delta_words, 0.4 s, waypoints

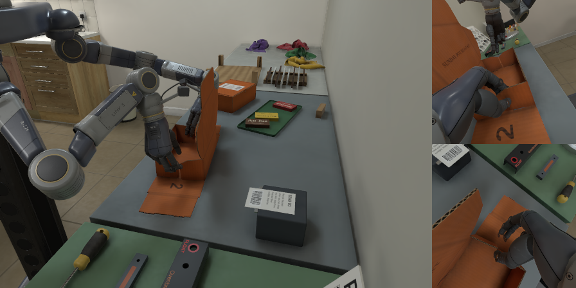R -115 448 730, 31 85 42, -2 45 -89, 35, tips 15 22 124, 24 72 125, 6 72 125, -10 40 66, -22 39 59. L -100 491 984, -31 89 -33, -1 35 94, 0, tips 17 -41 123, 26 -52 125, 7 -53 127, -10 -43 56, -22 -41 51. Base. Camera 539, 0 48 88, 100 1 0

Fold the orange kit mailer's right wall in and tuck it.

R left 27 down 15 near 79 tipaway 8 ccw 1 tipleft 9 open 1t500500500m500500500r500500499l500500500 L down 13 tipaway 1 tipleft 1t502474488i494514494m498517490r500500500l500500500 B500500500
